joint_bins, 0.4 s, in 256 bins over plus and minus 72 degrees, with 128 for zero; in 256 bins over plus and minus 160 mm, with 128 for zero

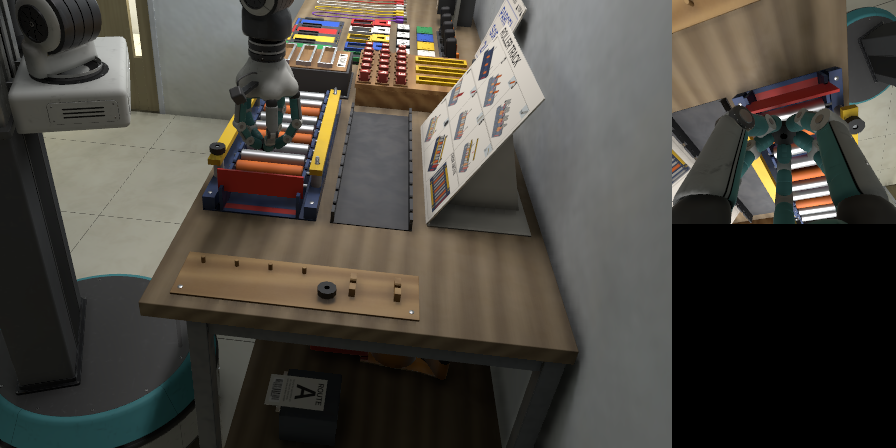R joints 41 11 117 0 52 -130, 395 -296 940, -1 0 -100, 2 100 0, 22, tips 0 -18 144, 17 -5 145, 12 15 145, -12 17 146, -18 -7 145. Torso joints 609. Base. Camera 221 -1242 1425, 26 78 -56, 96 -27 6

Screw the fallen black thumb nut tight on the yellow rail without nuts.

118 140 112 128 132 80 12 128 128 128 129 127 128 128 128 128 128 127 127 128 128 128 128 128 128 128
